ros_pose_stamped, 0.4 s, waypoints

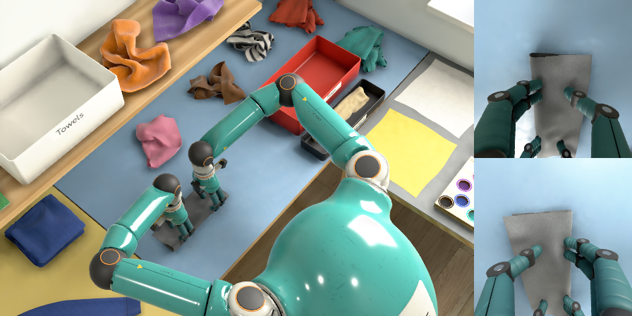R 484 -37 21, -2 1 -100, -100 1 2, 33, tips 0 -26 145, 12 25 147, -12 24 147. L 486 97 23, -1 0 -100, 100 0 -1, 33, tips 0 26 146, 12 -24 146, -12 -24 147. Base. Camera -251 590 1614, 40 -41 -82, -75 -65 -4
right_pose: {position: {x: 0.4844, y: -0.0373, z: 0.0215}, orientation: {x: 0.705, y: -0.709, z: -0.010, w: 0.006}}
right_gripper: {position: 0.0330}
right_thumb: {thumb_x: 0.0000, thumb_y: -0.0256, thumb_z: 0.1454}
right_index: {index_x: 0.0115, index_y: 0.0246, index_z: 0.1465}
right_middle: {middle_x: -0.0115, middle_y: 0.0243, middle_z: 0.1468}
left_pose: {position: {x: 0.4865, y: 0.0968, z: 0.0227}, orientation: {x: -0.707, y: -0.707, z: 0.003, w: 0.001}}
left_gripper: {position: 0.0326}
left_thumb: {thumb_x: 0.0000, thumb_y: 0.0256, thumb_z: 0.1457}
left_index: {index_x: 0.0115, index_y: -0.0241, index_z: 0.1462}
left_middle: {middle_x: -0.0115, middle_y: -0.0240, middle_z: 0.1467}
base: {forward: 0.0000, left: 0.0000, turn_left: 0.000}

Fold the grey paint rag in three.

right_pose: {position: {x: 0.4843, y: -0.0372, z: 0.0175}, orientation: {x: 0.705, y: -0.709, z: -0.010, w: 0.006}}
right_gripper: {position: 0.0104}
right_thumb: {thumb_x: 0.0000, thumb_y: -0.0128, thumb_z: 0.1423}
right_index: {index_x: 0.0115, index_y: 0.0146, index_z: 0.1444}
right_middle: {middle_x: -0.0115, middle_y: 0.0136, middle_z: 0.1443}
left_pose: {position: {x: 0.4863, y: 0.0967, z: 0.0199}, orientation: {x: -0.707, y: -0.707, z: 0.003, w: 0.001}}
left_gripper: {position: 0.0210}
left_thumb: {thumb_x: 0.0000, thumb_y: 0.0168, thumb_z: 0.1431}
left_index: {index_x: 0.0115, index_y: -0.0194, index_z: 0.1447}
left_middle: {middle_x: -0.0115, middle_y: -0.0178, middle_z: 0.1450}
base: {forward: -0.0001, left: 0.0001, turn_left: 0.000}
